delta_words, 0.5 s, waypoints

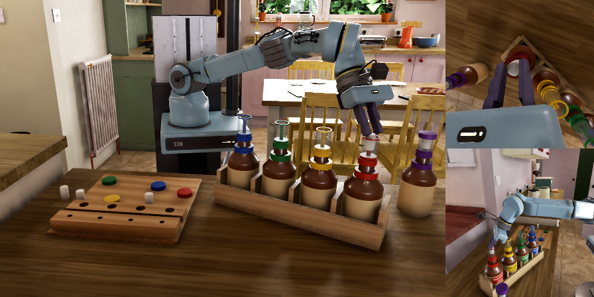R 292 223 720, 22 82 -53, -92 -1 -40, 19. Base. Camera 464, 0 35 94, 100 -1 0

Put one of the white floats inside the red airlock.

R left 1 up 2 away 2 tipaway 0 open 15 B500500500
